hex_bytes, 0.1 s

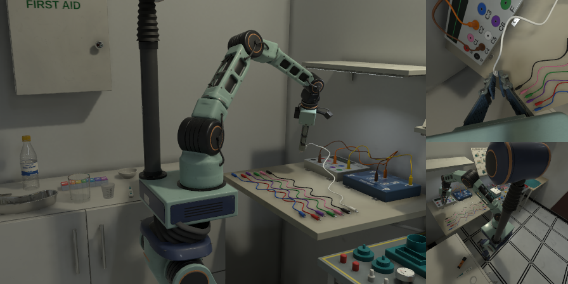R 367 430 1780, -2 94 35, -23 34 -91, 10. Base. Camera 555, 0 23 97, 100 0 0

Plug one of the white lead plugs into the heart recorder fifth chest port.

8C37D87B67B38EB6B4FF8800800800
